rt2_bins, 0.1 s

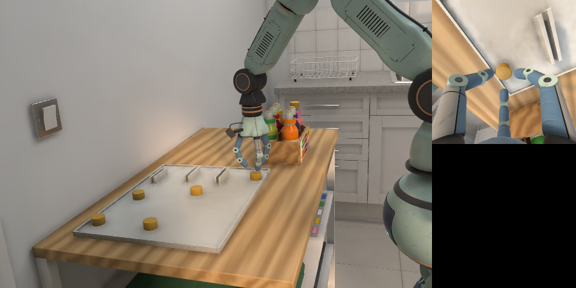R 455 -146 59, 0 0 -100, 49 -87 0, 42, tips 0 -29 146, 26 15 146, -25 15 146. Base. Camera 127 1021 478, 34 -90 -28, -94 -34 -8

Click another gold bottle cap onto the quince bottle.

0 128 128 122 128 128 128 179 128 128 128 128 128 128 128 128 128 128 128 128
